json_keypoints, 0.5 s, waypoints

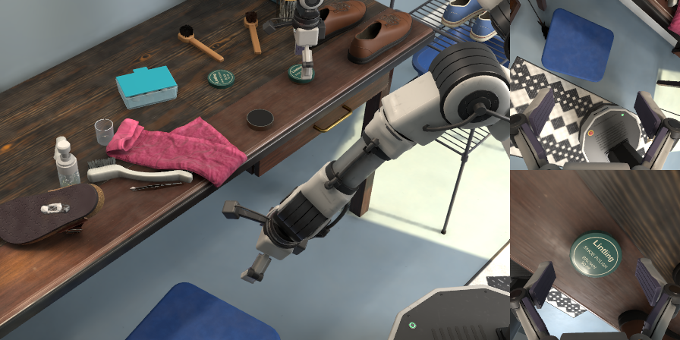R 451 -570 38, 0 0 -100, 0 -100 0, 96. L 654 146 167, 28 -40 -87, -40 -87 27, 96. Camera 788 1059 1249, -10 -72 -69, -99 11 3
{"right": {"points": [451.5, -570.8, 157.5, 451.0, -512.3, 37.8, 451.1, -628.3, 37.3]}, "left": {"points": [621.0, 194.4, 272.1, 631.0, 95.6, 183.3, 677.7, 196.9, 151.5]}}

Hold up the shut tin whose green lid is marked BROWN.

{"right": {"points": [453.0, -571.6, 139.0, 452.8, -513.4, 19.1, 452.9, -629.4, 18.9]}, "left": {"points": [621.7, 194.4, 271.8, 631.5, 95.4, 183.1, 678.2, 196.7, 151.2]}}
